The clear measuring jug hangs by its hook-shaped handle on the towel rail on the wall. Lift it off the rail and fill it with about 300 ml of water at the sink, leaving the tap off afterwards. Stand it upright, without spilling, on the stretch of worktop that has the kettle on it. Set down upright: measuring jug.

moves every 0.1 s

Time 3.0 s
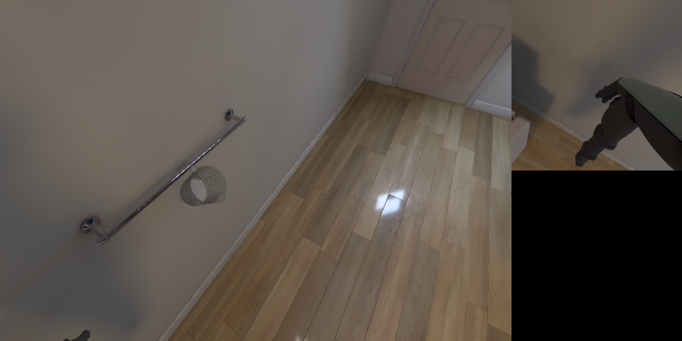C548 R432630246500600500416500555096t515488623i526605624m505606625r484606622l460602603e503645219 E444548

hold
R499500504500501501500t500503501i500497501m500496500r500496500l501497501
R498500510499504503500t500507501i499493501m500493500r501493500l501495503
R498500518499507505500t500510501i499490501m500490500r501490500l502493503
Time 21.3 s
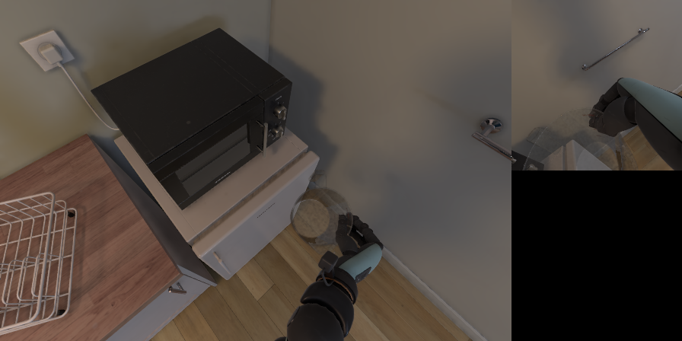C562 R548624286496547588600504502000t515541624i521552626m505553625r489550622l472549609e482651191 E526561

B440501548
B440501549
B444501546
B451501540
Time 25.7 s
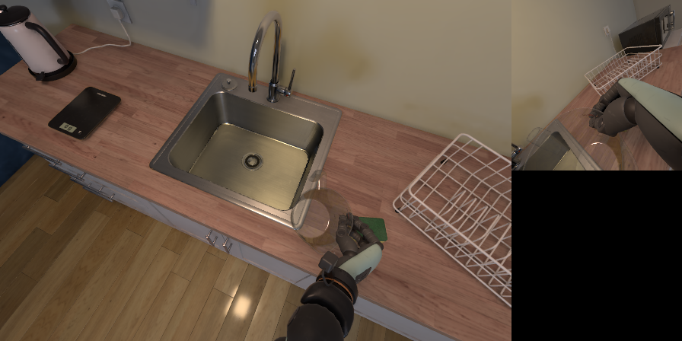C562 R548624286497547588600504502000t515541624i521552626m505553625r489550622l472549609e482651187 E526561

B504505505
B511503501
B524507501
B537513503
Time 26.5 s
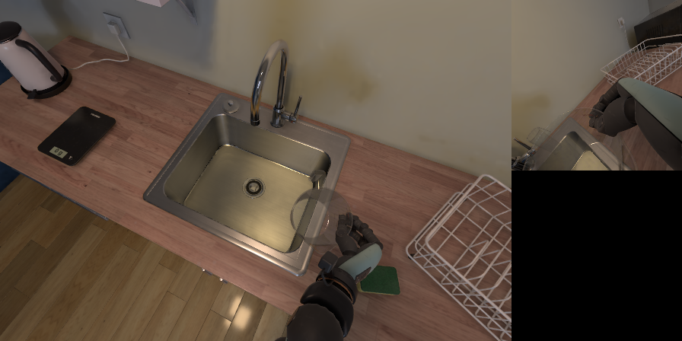C562 R548624286496547588600504502000t515541624i521552626m505553625r489550622l472549609e480651184 E526561

B551519504
B544516504
B534512503
B516507502
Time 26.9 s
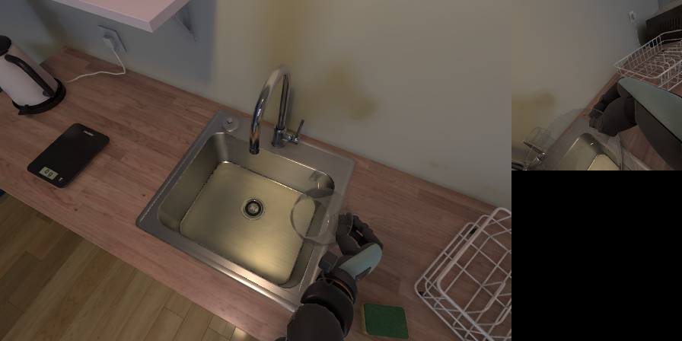C562 R548624287496547588600504502000t515541624i521552626m505553625r489550622l472549609e481651187 E526561

hold
hold
hold
hold
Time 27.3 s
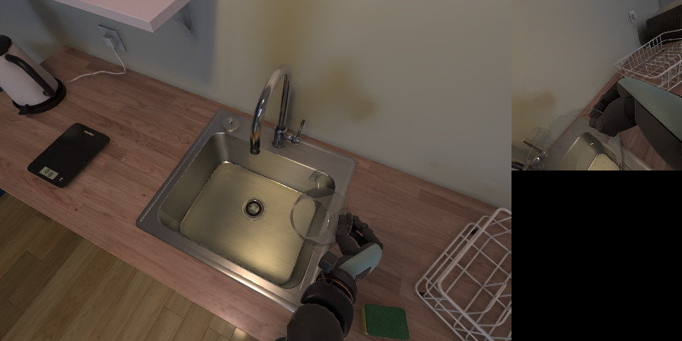C562 R548624286496547588600504502000t515541624i521552626m505553625r489550622l472549609e481651188 E526561

hold
hold
R496506503500499500500
R490514506499497500500
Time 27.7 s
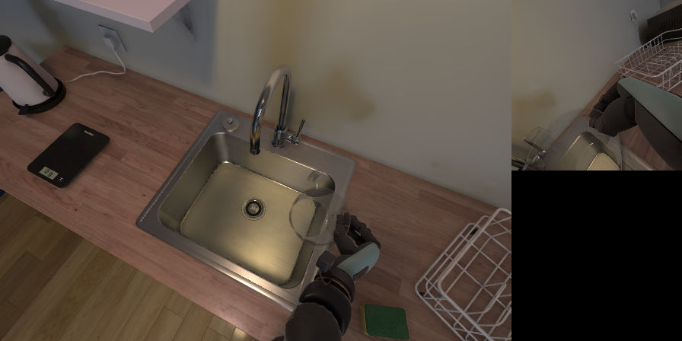C562 R547626287495547588600504503000t515541624i521552626m505553625r489550622l472549609e480651187 E526561

R484523510499495501500
R479529513499494501500
R475535516498493500500
R473538520497492500500
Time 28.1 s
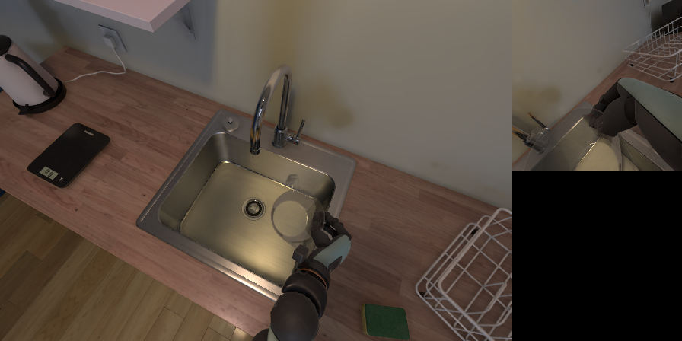C562 R537640293487550586599505513000t515541624i521552626m505553625r489550622l472549609e477651182 E526561

R474536525496491500500
R475533531495490499500
R478528538494490499500
R480524542493489499500
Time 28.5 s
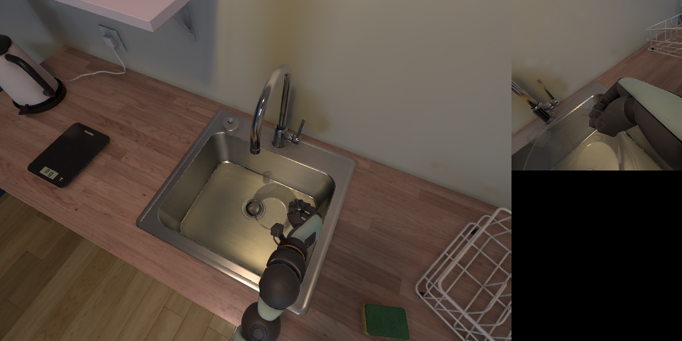C562 R526655308475557578596505527000t515541624i521552626m505553625r489550622l472549609e479651185 E526561

R481520545493489498500
R481520544492490498500
R481521544492490498500
R482521542492490499500
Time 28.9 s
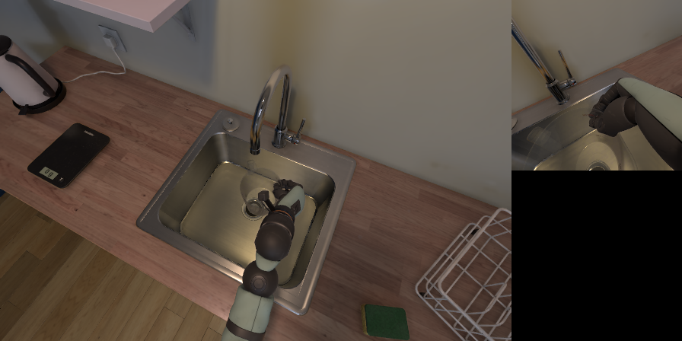C562 R517665327466567566591506542000t515541624i521552626m505553625r489550622l472549609e484650201 E526561

R486524533494492499500
R491528523496495499500
R495532510498497500500
R499531503
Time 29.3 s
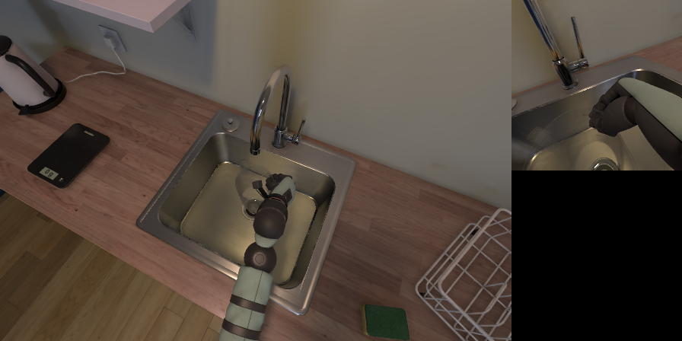C562 R513678336462570560587507548000t515541624i521552626m505553625r489550622l472549609e487648211 E526561

R501526499
R500517500
R500508500
hold
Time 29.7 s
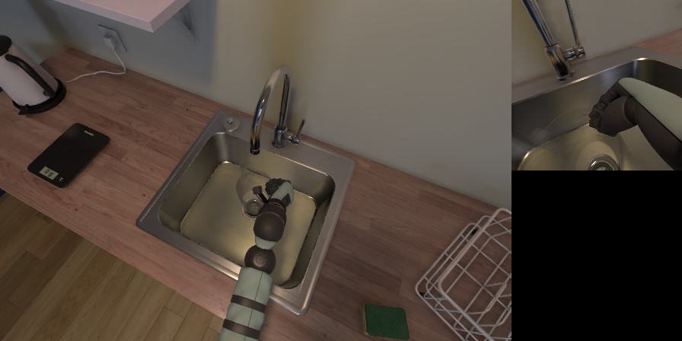C562 R513685336462570560588507548000t515541624i521552626m505553625r489550622l472549609e486648210 E526561

hold
hold
R501503499
R501507498
R500509498
